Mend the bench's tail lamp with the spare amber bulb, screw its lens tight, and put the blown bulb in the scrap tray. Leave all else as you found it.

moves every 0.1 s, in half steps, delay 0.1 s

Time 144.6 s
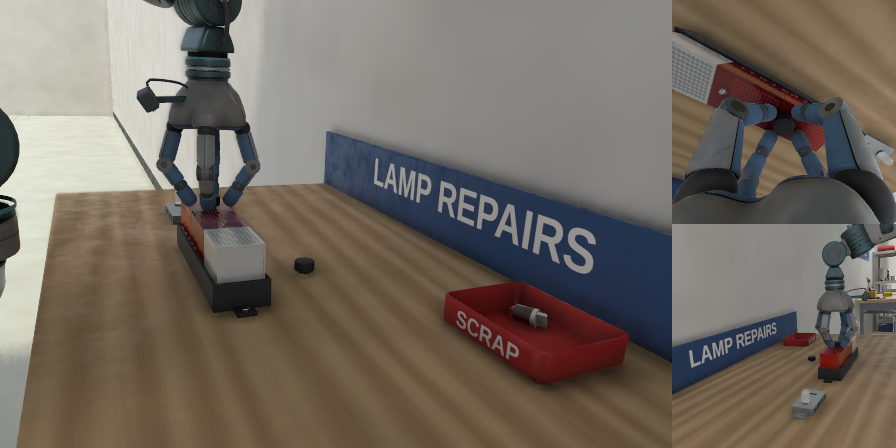C516 R458547446500600500476500597035t500473657i527500658m500527657r473500657e405458401

R500500500500380500500
R500500500500380500500
R500500500500382500500
R500500500499382498500
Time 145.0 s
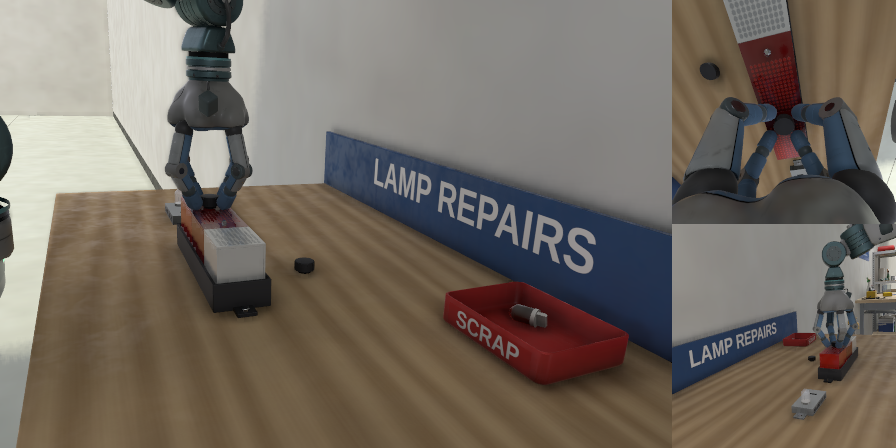C516 R458547446500600500411500545035t500473657i527500658m500527657r473500657e406459401

R499498498499388498500
R500500500500428500500
hold
R500500500500496500500
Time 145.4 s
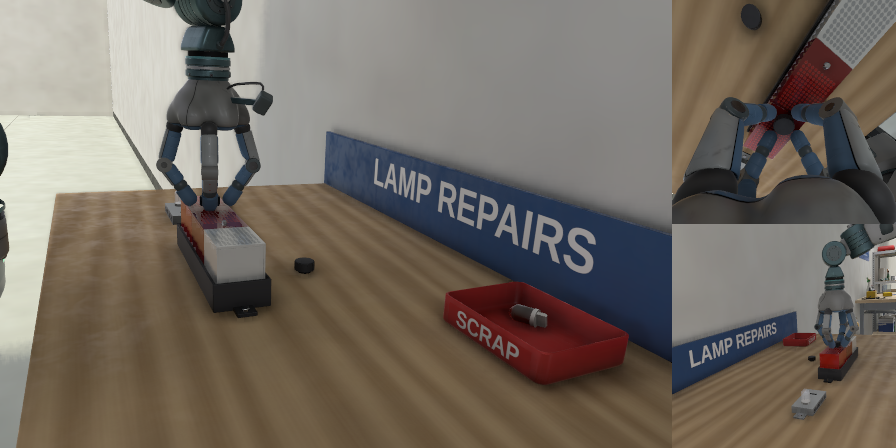C516 R458547445500600500403500475035t500473657i527500658m500527657r473500657e406459401

hold
hold
R500500500500502500500t500505500i495500500m500496500r505500500
R500500500500506500500
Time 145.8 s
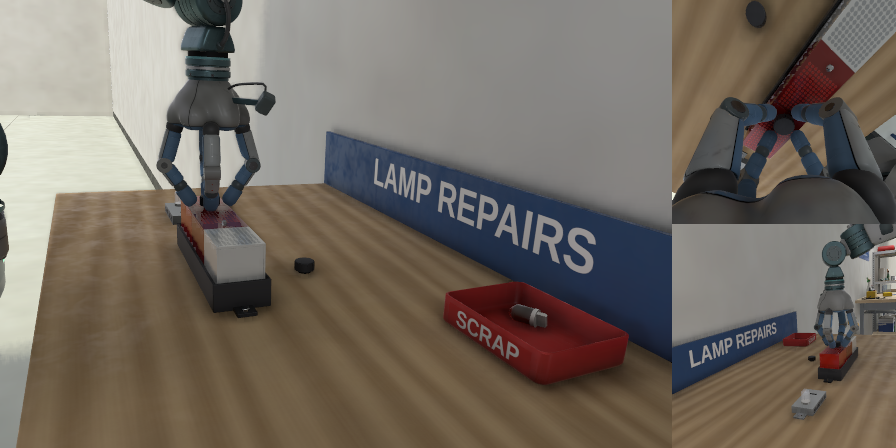C516 R458547445500600500404500473035t500473657i527500658m500527657r473500657e406459401

R500500500500510500500t500505500i495500500m500496500
R502500499500516500500t500505500i494500500m500496500r505500500
R500500500500532500500t500501500i494500500m500496500r505500500
R500500500500552500500t500499500i499500500m500501500r502500500
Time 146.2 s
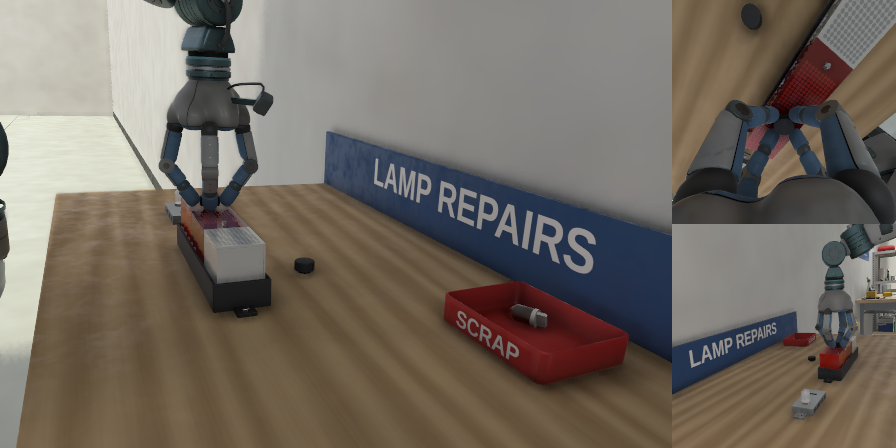C516 R458547445500600500402500479026t500478658i522500658m500523657r478500657e406459401

R500500500500578500500t500507496i489500494m500490495r510500495e502500495
R500502500500602500500t500515492i478500487m500479489r521500488
R500500500500614500500t500520489i469500481m500471483r529500482
R500500500500616500500i471500482
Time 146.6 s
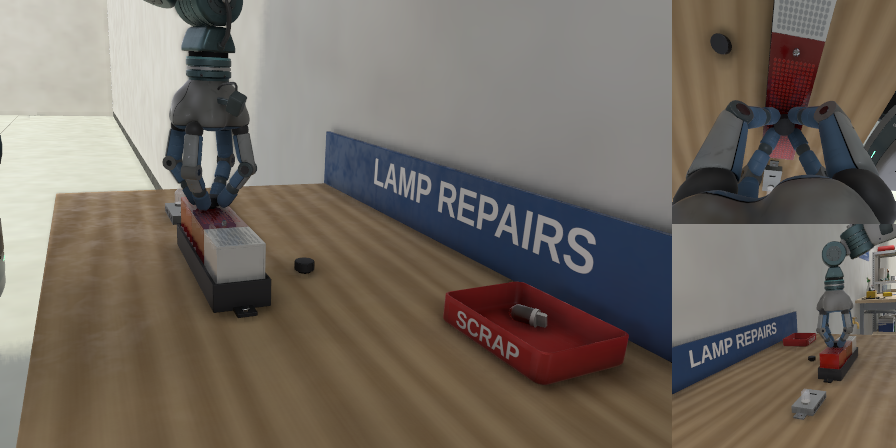C516 R458547445500600500405500532022t500480656i520500657m500521657r479500657e406459400

R500498500500616500500t500518491
R500498500500616500500
R500498500500616500500
R500498500500616500500
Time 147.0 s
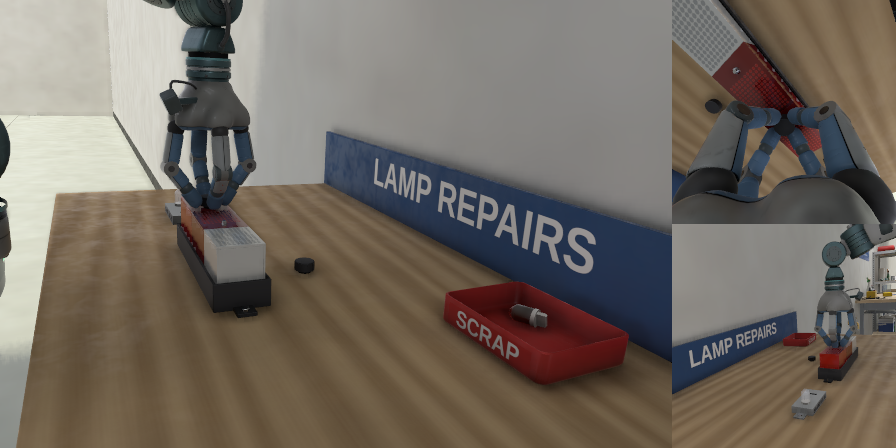C516 R458547445500600500460500592021t500481656i520500657m500520656r480500657e406458401

R501498502500618500500
R501500502500618500500
R501498502500616500500
R501498502500616500500
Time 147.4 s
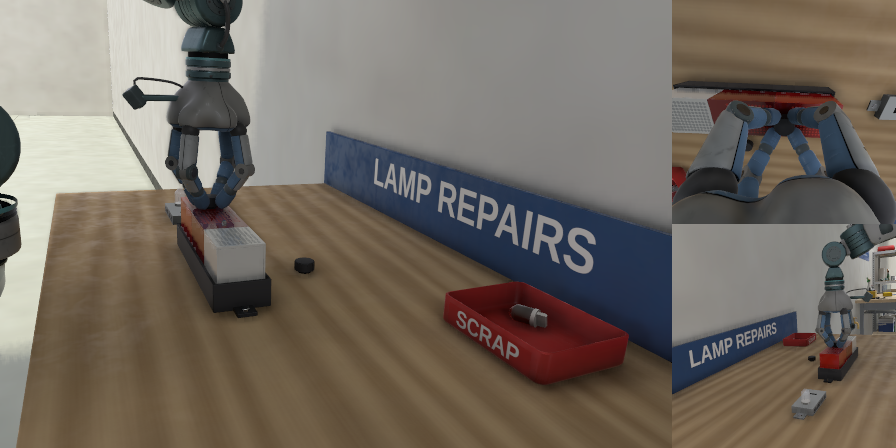C516 R458547445500600500542500591021t500481656i520500657m500520656r480500657e405458402

R501498502500616500500e500500500
R501498502500616500500
R500498500500616500500
R502500499500618500500
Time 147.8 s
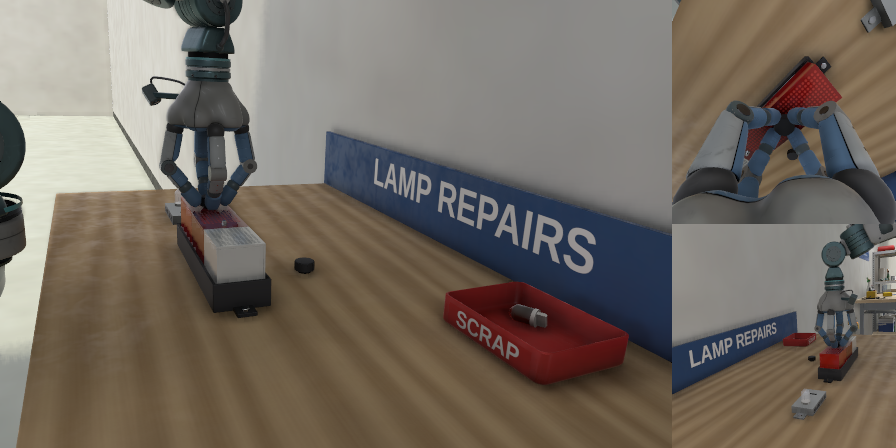C516 R457547445500600500595500530021t500481656i520500657m500520656r480500657e405458403

R502498499500616500500
R502498499500616500500
R502498499500616500500
R500498500499618498500
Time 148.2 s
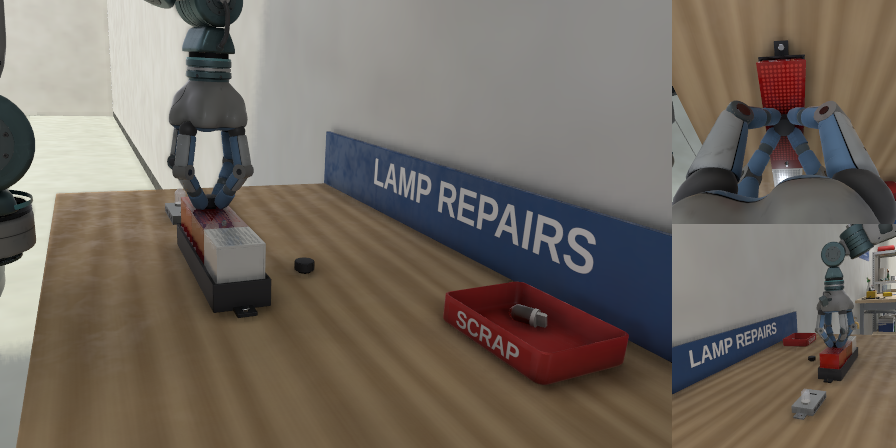C516 R457547446499600500586500450021t500481656i520500657m500520656r480500657e404458404

R500500500499618498500e495500504
R502500499500616500500
R502498499500616500500
R500498500500616500500
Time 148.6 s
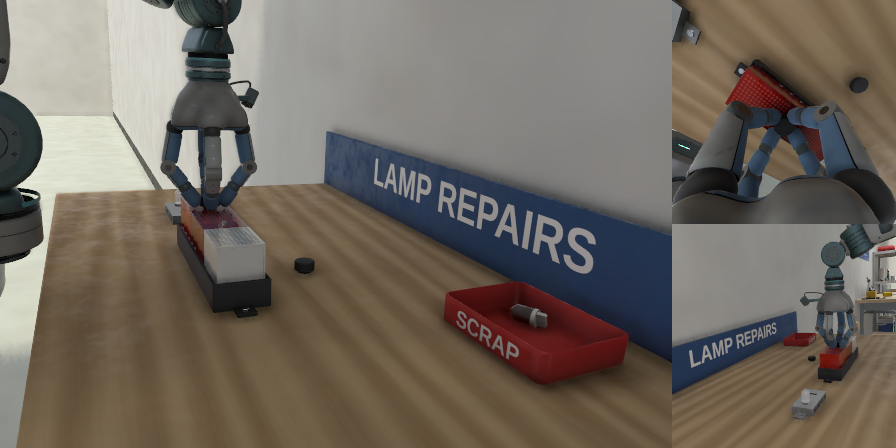C516 R458547446500600500520500402021t500481656i520500657m500520656r480500657e403458406

R500498500500616500500
R500500500500608500500
R500498500500570500500
R500498500500528500500
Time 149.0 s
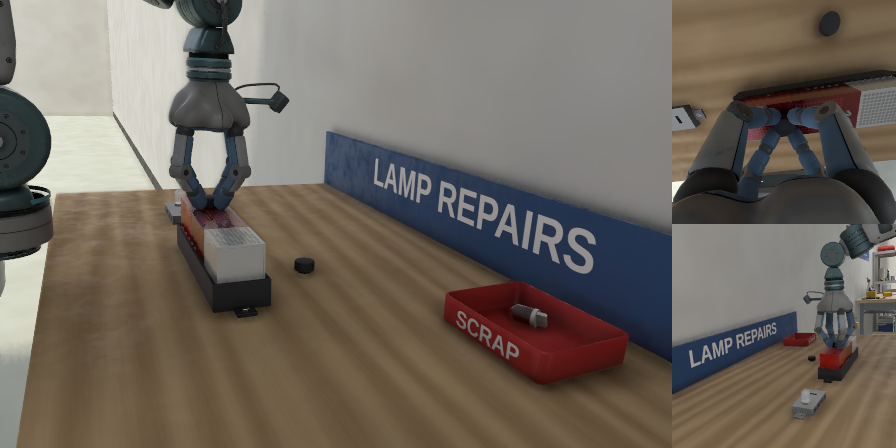C516 R458547446500600500442500418021t500481656i520500657m500520656r480500657e400458409

hold
hold
hold
hold
hold
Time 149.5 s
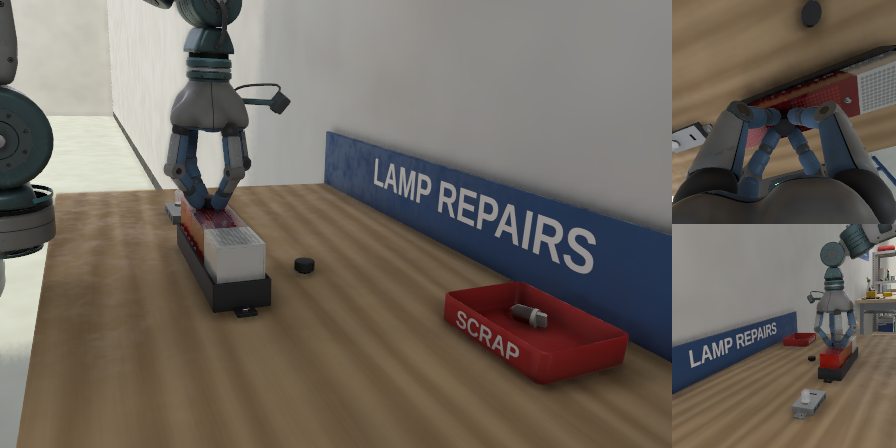C516 R458547446500600500433500426021t500481656i520500657m500520656r480500657e400458409

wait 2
R500498500500498500500t500509496i485500493m500485493r515500493
R500498500500494500500t500501500i499500500m500501500r499500500
R500498500500482500500t500498500i502500500m500502500r498500500
R500498500500464500500t500496500i504500500m500504500r496500500
R500498500500430500500e508500484
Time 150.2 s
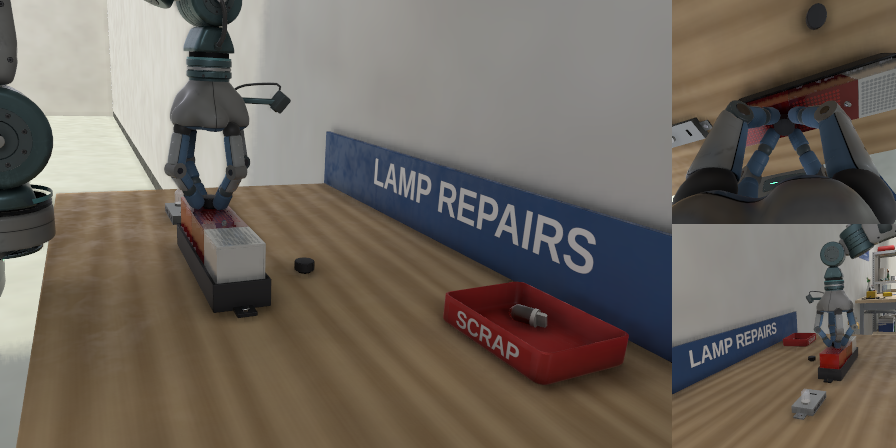C516 R458547446500600500440500420025t500479657i522500658m500523657r478500657e400458409

R500500500500400500500
R499500498500386500500t500499500i503500500r498500500
R500500500500382500500t500498500m500501500r498500500
R500500500500380500500m500501500r498500500
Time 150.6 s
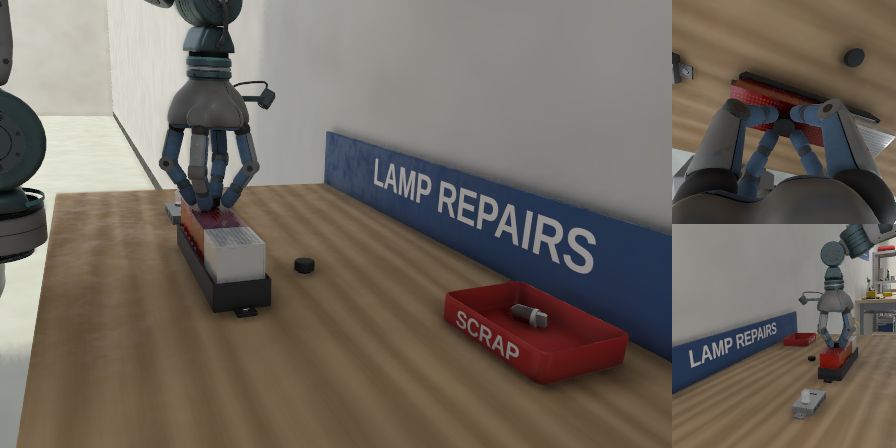C516 R458547446500600500495500400030t500476657i525500658m500525657r475500657e402458406

R499500498500380500500t500498501
R500500500500382500500t500498501m500501501
R500500500500382500500
R500500500501382502500
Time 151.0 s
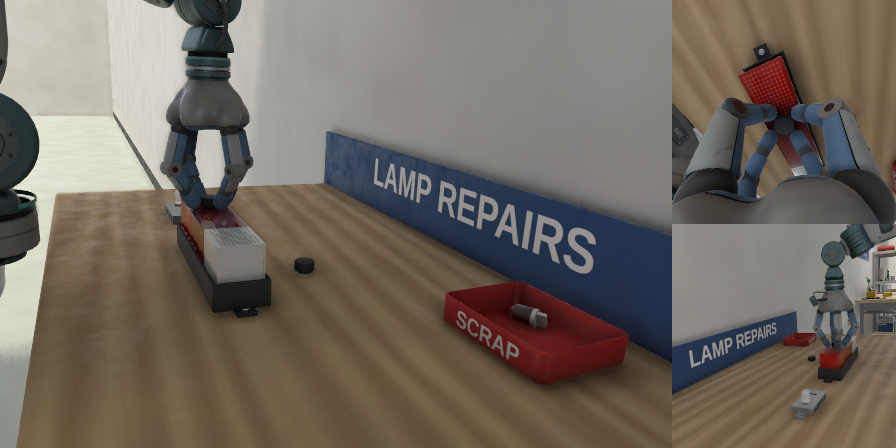C516 R458547446500600500579499439034t500474657i526500658m500526657r474500657e403458405

R500500500501380502500
R500500500500380500500
R500500500500382500500
R500500500500382500500
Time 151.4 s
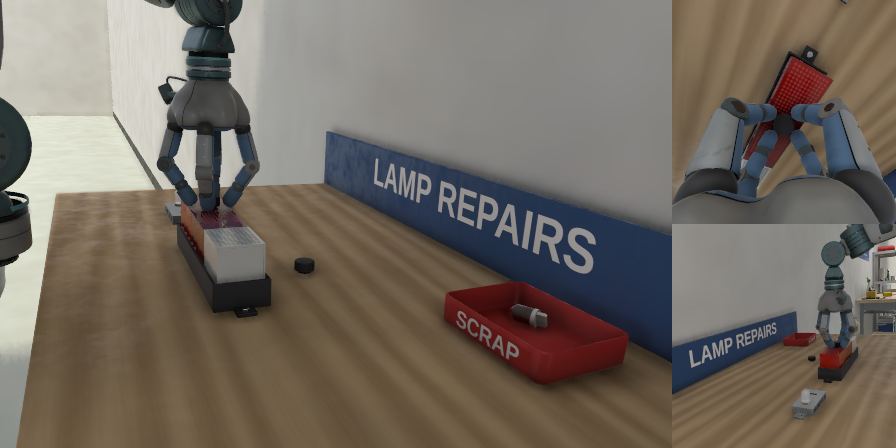C516 R458547446500600500598500521034t500473658i526500658m500527658r474500657e404458403

R500500500500382500500
R500500500500382500500
R500500500500380500500
R500500500500380500500
